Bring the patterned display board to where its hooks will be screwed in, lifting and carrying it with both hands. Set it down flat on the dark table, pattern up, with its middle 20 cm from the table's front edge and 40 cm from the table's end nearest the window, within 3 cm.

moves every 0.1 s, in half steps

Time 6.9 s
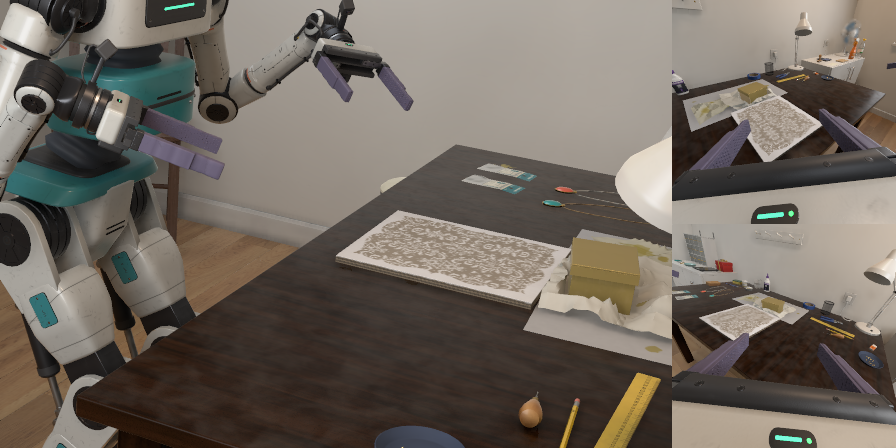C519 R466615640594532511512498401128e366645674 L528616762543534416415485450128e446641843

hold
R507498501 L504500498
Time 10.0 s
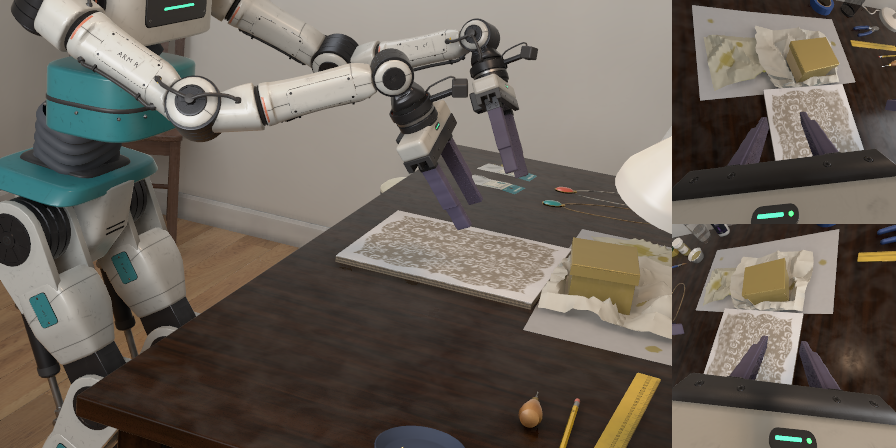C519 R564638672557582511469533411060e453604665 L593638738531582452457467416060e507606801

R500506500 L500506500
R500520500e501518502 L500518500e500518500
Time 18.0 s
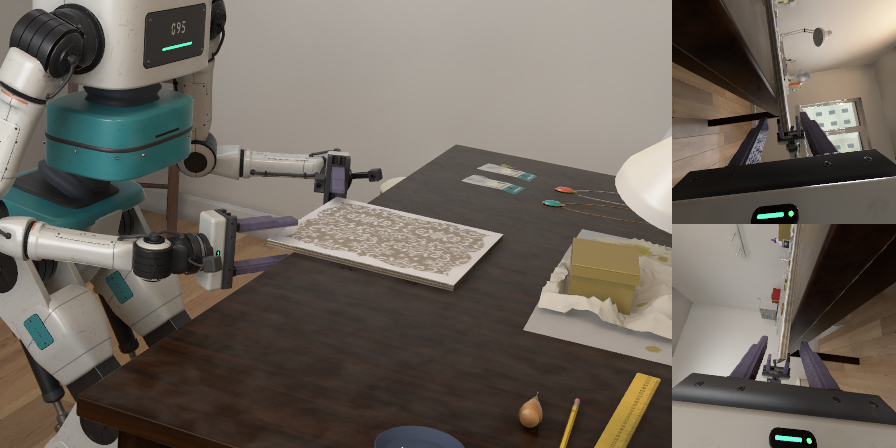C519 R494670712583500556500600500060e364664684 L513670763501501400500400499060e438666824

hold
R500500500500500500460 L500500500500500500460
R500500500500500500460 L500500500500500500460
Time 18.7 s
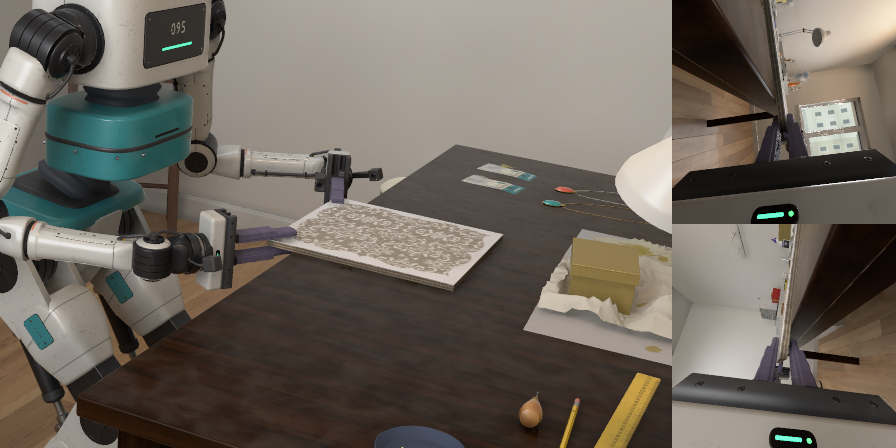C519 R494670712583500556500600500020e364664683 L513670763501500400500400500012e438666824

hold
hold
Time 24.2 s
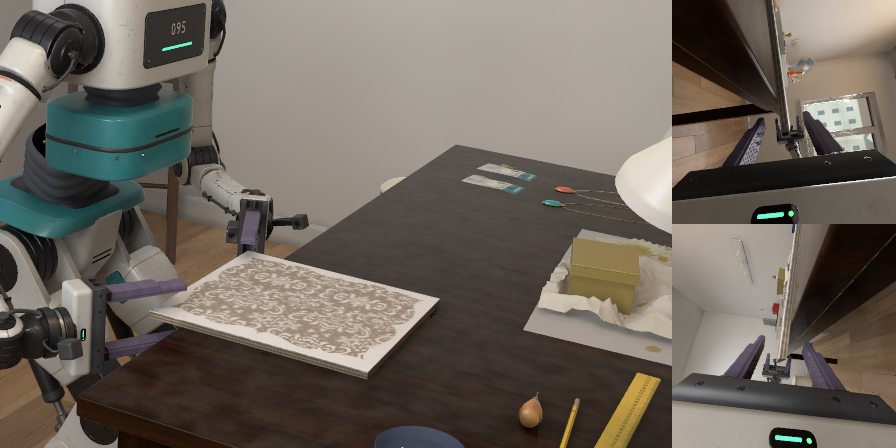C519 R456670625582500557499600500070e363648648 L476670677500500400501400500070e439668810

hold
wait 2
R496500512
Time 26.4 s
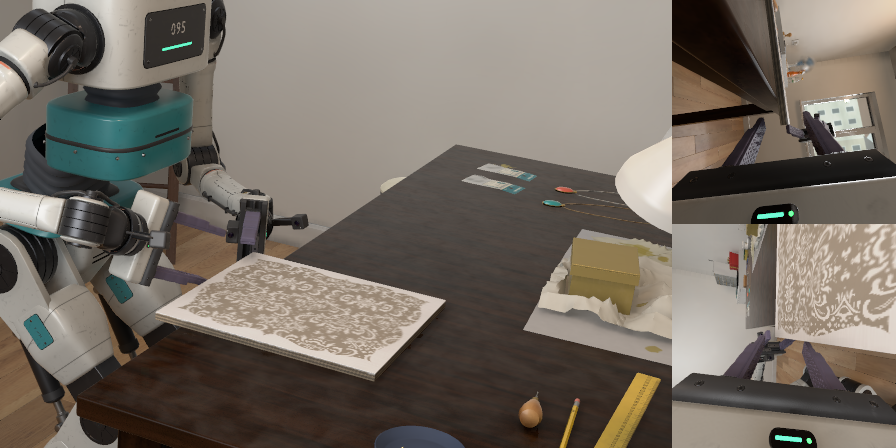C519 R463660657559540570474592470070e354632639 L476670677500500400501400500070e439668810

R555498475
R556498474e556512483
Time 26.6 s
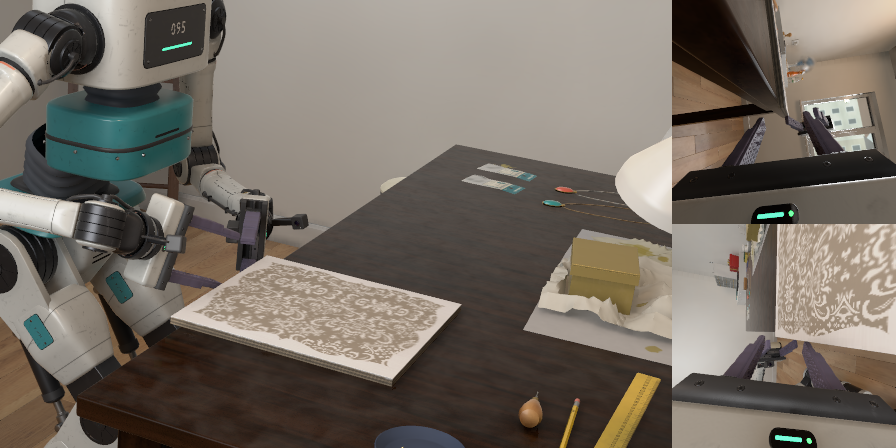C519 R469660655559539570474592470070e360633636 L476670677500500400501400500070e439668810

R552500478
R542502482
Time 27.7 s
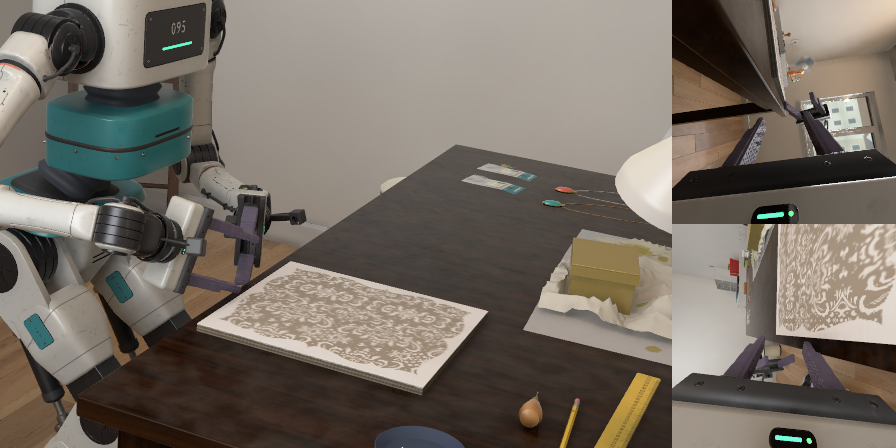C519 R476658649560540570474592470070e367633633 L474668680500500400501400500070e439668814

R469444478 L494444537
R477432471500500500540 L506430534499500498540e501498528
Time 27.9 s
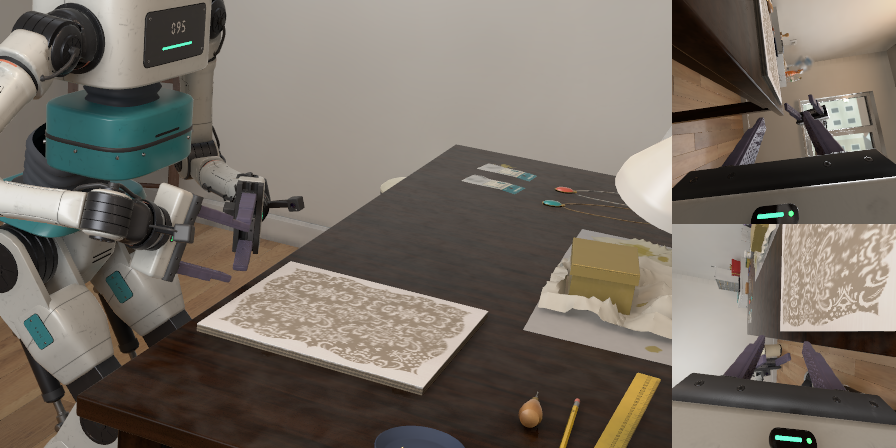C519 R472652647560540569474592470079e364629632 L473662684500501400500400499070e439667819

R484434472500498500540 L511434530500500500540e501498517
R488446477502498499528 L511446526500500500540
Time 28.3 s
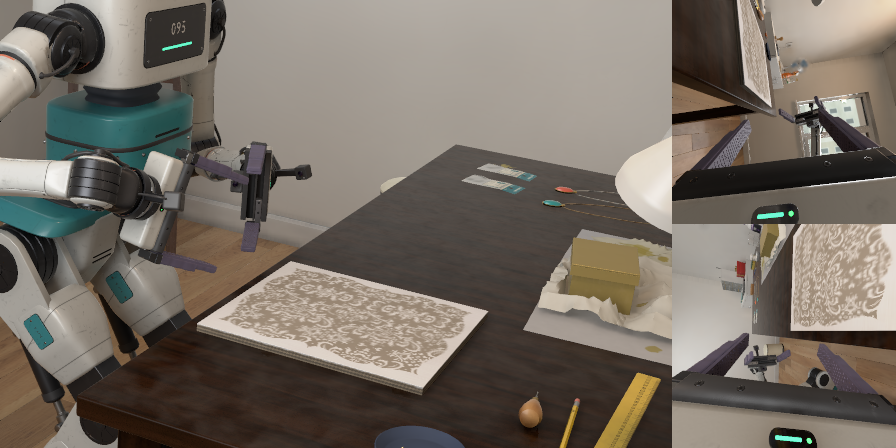C519 R469641642560539570474592470128e363624629 L475651690501501400500400499126e439667822

R498490494
hold
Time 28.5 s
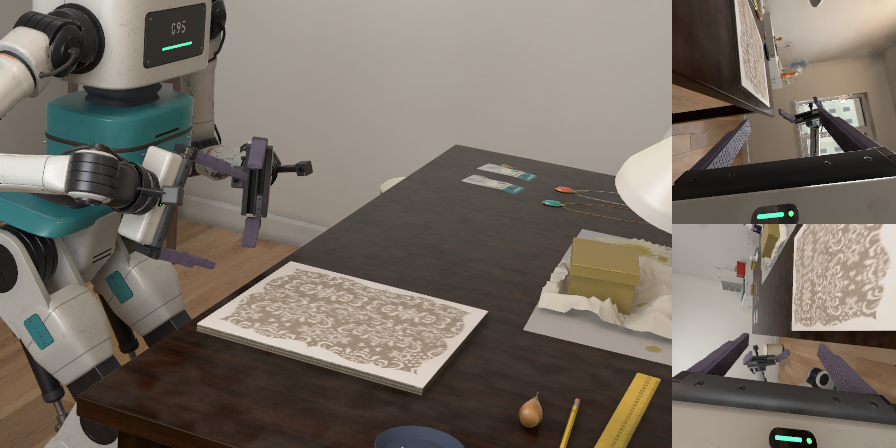C519 R469639641560540570474592470128e363623629 L476649691501500400501400500128e439667822

L502500499
hold
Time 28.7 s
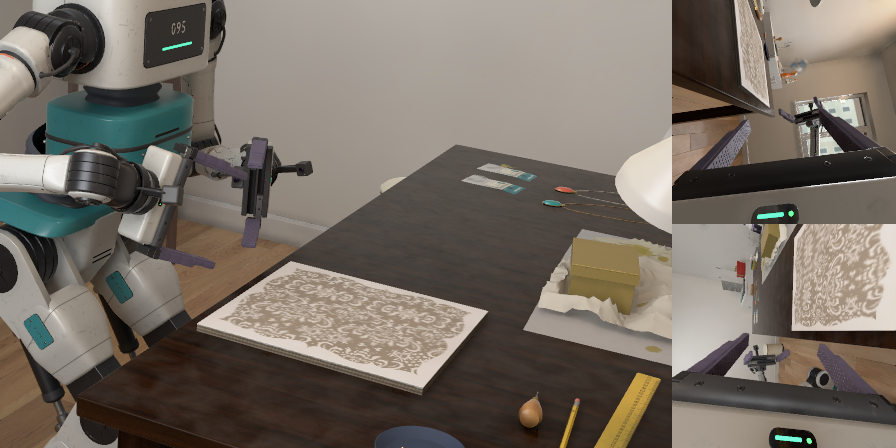C519 R469639641560540570474592470128e363623629 L476649691501500400501400500128e439667822

hold
L500500500
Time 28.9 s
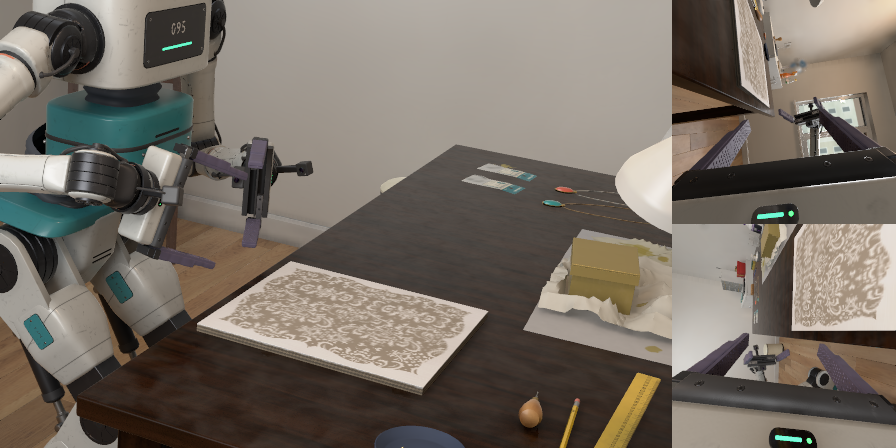C519 R469639641560540570474592470128e363623629 L476649691501500400500400500128e440667822

hold
hold
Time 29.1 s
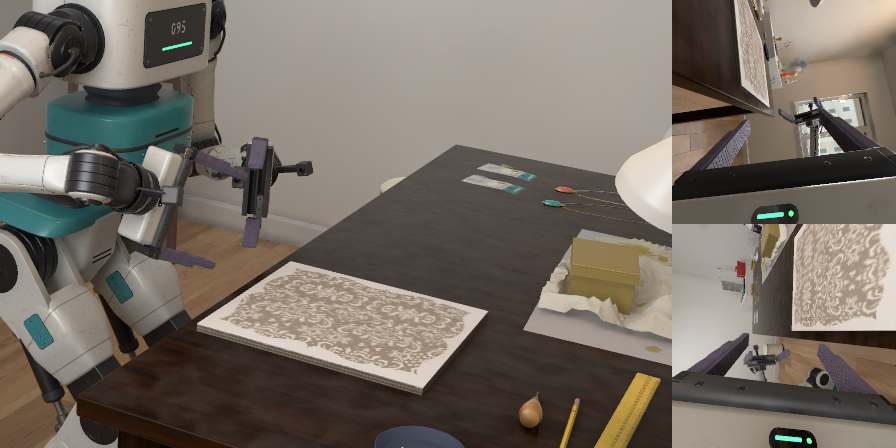C519 R469639641560540570474592470128e363623629 L476649691501500400500400500128e440667822

hold
hold
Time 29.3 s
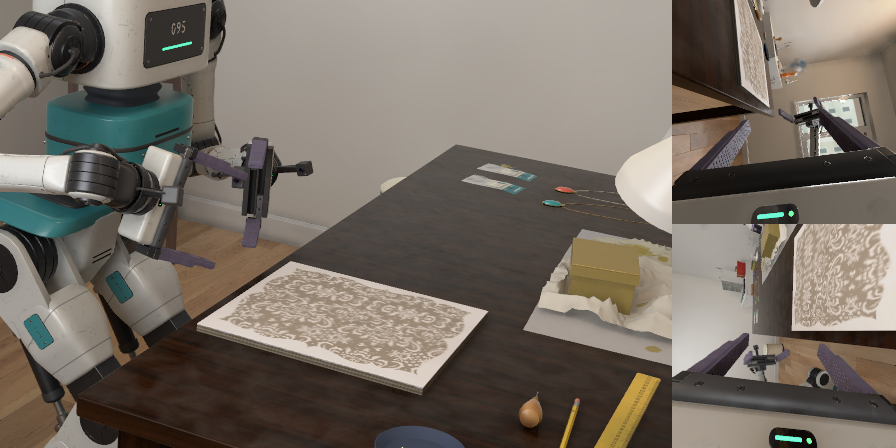C519 R469639641560540570474592470128e363623629 L476649691501500400500400500128e440667822

done
